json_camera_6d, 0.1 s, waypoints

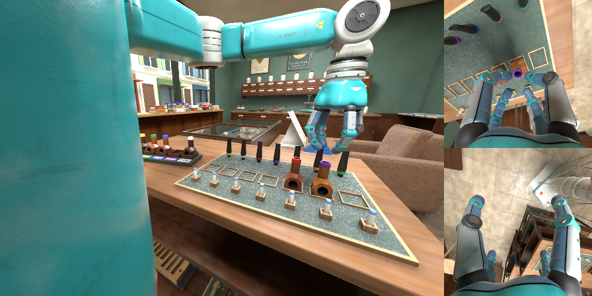R 382 -1 -218, 0 96 29, -53 -25 81, 126, tips 0 -73 123, 72 0 123, 0 72 123, -72 0 123. L 230 -7 318, 0 96 28, 100 2 -9, 31, tips 0 22 123, 22 0 123, 0 -22 123, -22 0 124. Base. Head 58 16. Camera 1065, 0 -96 -28
{"right": {"position": [0.382, -0.001, -0.218], "rotation": [-0.850, 0.147, -0.506, -0.527, -0.246, 0.814], "gripper": 0.126, "thumb": [0.000, -0.073, 0.123], "index": [0.072, 0.000, 0.123], "middle": [0.000, 0.072, 0.123], "ring": [-0.072, 0.000, 0.123]}, "left": {"position": [0.230, -0.007, 0.318], "rotation": [0.093, -0.280, 0.956, 0.996, 0.025, -0.090], "gripper": 0.031, "thumb": [0.000, 0.022, 0.123], "index": [0.022, 0.000, 0.123], "middle": [0.000, -0.022, 0.123], "ring": [-0.022, 0.000, 0.124]}, "base": [0.000, 0.000, 0.000], "head": [1.018, 0.287]}

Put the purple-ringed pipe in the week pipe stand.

{"right": {"position": [0.382, -0.001, -0.218], "rotation": [-0.851, 0.148, -0.505, -0.526, -0.241, 0.816], "gripper": 0.126, "thumb": [0.000, -0.073, 0.123], "index": [0.072, 0.000, 0.123], "middle": [0.000, 0.072, 0.123], "ring": [-0.072, 0.000, 0.123]}, "left": {"position": [0.231, 0.019, 0.326], "rotation": [0.088, -0.283, 0.955, 0.996, 0.023, -0.085], "gripper": 0.030, "thumb": [0.000, 0.021, 0.123], "index": [0.021, 0.000, 0.123], "middle": [0.000, -0.022, 0.123], "ring": [-0.022, 0.000, 0.124]}, "base": [0.000, 0.000, -0.001], "head": [1.006, 0.296]}
